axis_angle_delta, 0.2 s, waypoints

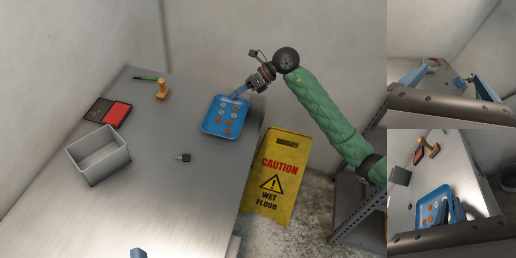R 672 -568 928, 69 36 -63, 0 -86 -50, 15. L 673 155 1296, 54 -83 -13, -75 -55 37, 110. Camera 536 179 1648, 23 -59 -77, -94 -34 -2

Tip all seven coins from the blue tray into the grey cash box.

right position: 0.1 0.3 -0.5
left position: 0.0 0.0 0.0; rotation: -0.66 -0.75 0.01 0.1
